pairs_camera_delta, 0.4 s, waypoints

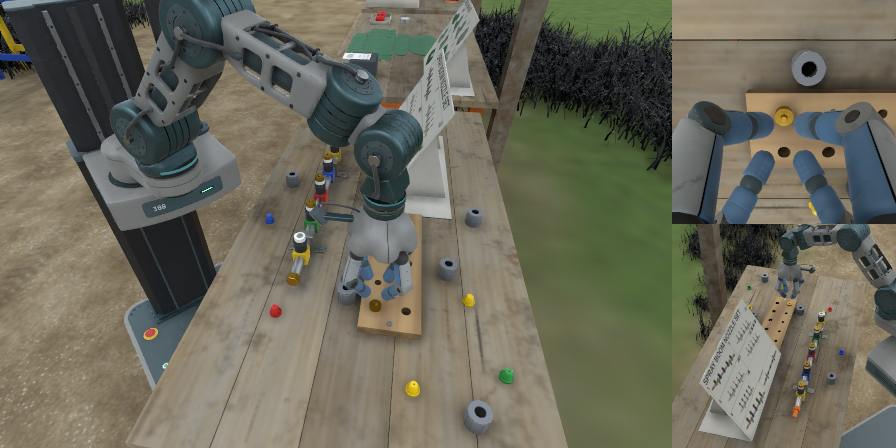R 70 98 651, 1 76 65, 82 -38 43, 32, tips 0 -25 157, 25 0 158, 0 25 158, -26 0 157. Base. Camera 588, -2 -76 -65

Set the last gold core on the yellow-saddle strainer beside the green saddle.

position x=+1 y=+43 z=+37 grip=+1 thumb thumb_x=+0 thumb_y=+0 thumb_z=+1 index index_x=+0 index_y=+0 index_z=+0 middle middle_x=+0 middle_y=+0 middle_z=+0 ring ring_x=+0 ring_y=+0 ring_z=+0 | base forward=+0 left=+0 turn_left=+0.0
